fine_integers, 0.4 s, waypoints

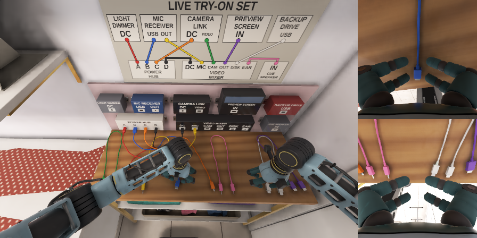R 335 -315 76, -1 0 -100, -1 -100 0, 24, tips 19 -20 109, 19 21 109, -19 20 109, -19 -21 109. L 379 0 9, -2 1 -100, -22 -98 -1, 28, tips 19 22 109, 19 -22 109, -19 -22 109, -19 23 109. Base. Head 0 49. Camera 131 -2 671, 66 0 -75, 0 -100 0
33528,-31509,7625,31408,-180,-233,2437,1858,-2003,10897,1857,2053,10908,-1857,1994,10888,-1857,-2054,10899,37918,-4,901,-31133,3493,315,2827,1857,2212,10941,1857,-2236,10905,-1857,-2223,10888,-1857,2256,10917,0,0,0,14,8478

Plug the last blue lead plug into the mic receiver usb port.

33576,-31497,7610,31386,6,-198,2468,1858,-1989,10890,1857,2056,10918,-1857,1970,10875,-1857,-2071,10911,37918,-4,-899,-31150,3512,285,2812,1857,2258,10919,1857,-2212,10894,-1857,-2261,10918,-1857,2313,10968,-7,16,2,16,8445
